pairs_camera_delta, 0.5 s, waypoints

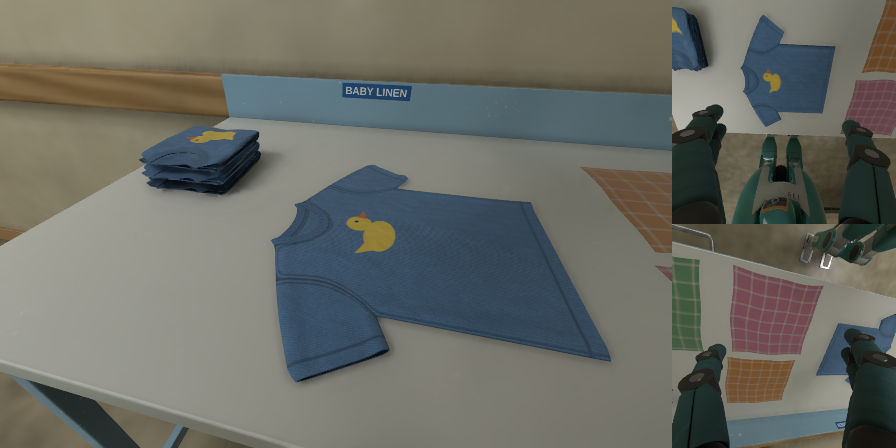R 498 -31 42, -19 74 65, -98 -15 -13, 126, tips 0 -75 146, 12 74 147, -12 74 147. L 94 -286 198, 0 82 58, 97 14 -20, 126, tips 0 75 145, 12 -74 147, -12 -74 147. Base. Head 14 35. Camera 1054, 0 -81 -58

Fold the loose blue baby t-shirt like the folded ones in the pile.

R: position x=-80 y=+2 z=+68 rotation rx=+2.6 ry=-19.1 rz=-9.8 | L: position x=+0 y=-2 z=-1 rotation rx=+0.1 ry=+0.1 rz=-0.1 | base forward=+0 left=+0 turn_left=+0.0
